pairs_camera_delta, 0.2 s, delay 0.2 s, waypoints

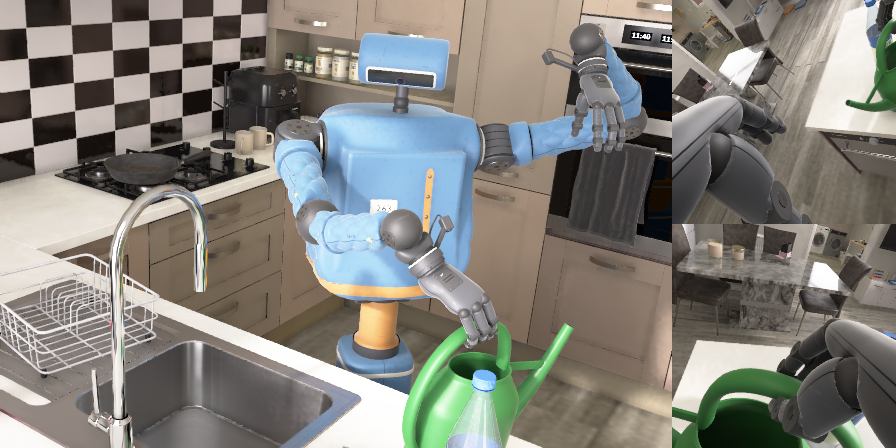R 246 185 1393, 32 82 47, 55 24 -80, 3, tips 17 39 121, 25 64 124, 6 52 123, -13 54 120. L 540 -183 1719, -7 94 34, -22 -35 91, 96, tips 17 13 122, 29 -106 123, 6 -107 125, -18 -107 121. Camera 935, 7 -94 -34

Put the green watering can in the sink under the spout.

R: position x=+2 y=-21 z=-7 rotation rx=+0.2 ry=+0.1 rz=-0.2 grip=-3 thumb thumb_x=+5 thumb_y=+30 thumb_z=-16 index index_x=-2 index_y=-24 index_z=-10 middle middle_x=+0 middle_y=-9 middle_z=-4 ring ring_x=+1 ring_y=-4 ring_z=-2 | L: position x=-1 y=-1 z=+1 rotation rx=-0.1 ry=+0.0 rz=-0.1
